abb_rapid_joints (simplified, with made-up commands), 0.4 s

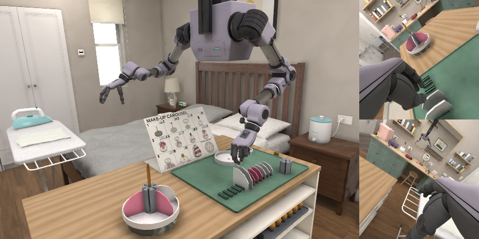R joints -23 54 126 19 -51 44, 438 -412 345, 19 1 -98, 98 -7 19, 96, tips 15 -12 123, 26 105 124, 5 106 125, -16 106 122, -40 102 103. L joints -53 1 123 0 -33 1, 165 273 140, 0 0 -100, -100 0 0, 12, tips 15 -33 124, 22 -60 126, 5 -60 125, -11 -40 66, -27 -38 59. Torso joints 679. Base. Camera 953 917 603, -57 -78 -26, -80 60 -4
T_ROB_R: MoveAbsJ [-22.7,54.3,126.1,19.0,-50.8,43.8], v10, fine, tool0;
T_ROB_R: g_MoveTo 96.0;
T_ROB_R: Set_thumb [15.0,-12.1,123.1];
T_ROB_R: Set_index [25.9,105.4,124.4];
T_ROB_R: Set_middle [5.0,106.3,125.3];
T_ROB_R: Set_ring [-16.1,106.2,121.7];
T_ROB_R: Set_little [-39.7,102.0,103.2];
T_ROB_L: MoveAbsJ [-53.3,0.6,122.8,-0.2,-32.5,0.7], v10, fine, tool0;
T_ROB_L: g_MoveTo 12.0;
T_ROB_L: Set_thumb [14.5,-33.0,124.1];
T_ROB_L: Set_index [21.6,-60.2,125.6];
T_ROB_L: Set_middle [5.0,-59.9,125.4];
T_ROB_L: Set_ring [-11.3,-40.1,65.5];
T_ROB_L: Set_little [-27.1,-37.8,59.2];
Set_torso [679.0];
Set_base [0.0,0.0,0.0];

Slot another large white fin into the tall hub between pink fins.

T_ROB_R: MoveAbsJ [-22.7,54.3,126.1,19.0,-50.8,43.9], v10, fine, tool0;
T_ROB_R: Set_thumb [15.0,-12.0,123.1];
T_ROB_L: MoveAbsJ [-51.9,0.4,119.4,-0.2,-30.6,0.6], v40, fine, tool0;
T_ROB_L: Set_thumb [14.6,-33.0,124.1];
T_ROB_L: Set_index [21.2,-59.9,125.6];
T_ROB_L: Set_middle [5.0,-60.0,125.4];
T_ROB_L: Set_ring [-11.5,-40.0,65.6];
T_ROB_L: Set_little [-27.1,-37.8,59.3];
